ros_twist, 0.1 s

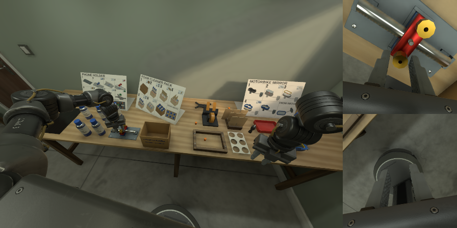R 419 -290 241, 0 0 -100, -34 -94 0, 31. L 511 482 70, 0 0 -100, 48 -88 0, 31. Base. Camera 129 20 726, 68 17 -71, 24 -97 0

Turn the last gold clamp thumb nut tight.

right_twist: {linear: {x: 0.000, y: 0.000, z: 0.000}, angular: {x: 0.00, y: 0.00, z: 0.00}}
right_gripper: {position: 0.031}
left_twist: {linear: {x: 0.000, y: 0.000, z: 0.000}, angular: {x: 0.00, y: 0.00, z: 0.04}}
left_gripper: {position: 0.000}
cmd_vel: {linear: {x: 0.000, y: 0.000}, angular: {z: 0.00}}
